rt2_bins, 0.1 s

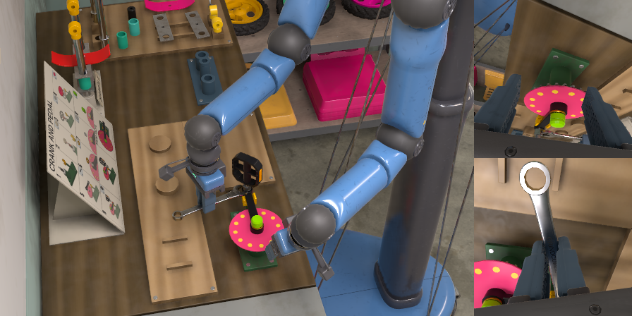R 482 136 941, 0 0 -100, 31 -95 0, 14. L 335 306 951, 10 -47 -87, 98 20 0, 70. Base. Camera 644 1333 2295, -14 -69 -71, -98 20 -1

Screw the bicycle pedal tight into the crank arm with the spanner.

0 126 127 128 128 128 128 255 128 128 128 128 128 128 66 128 128 128
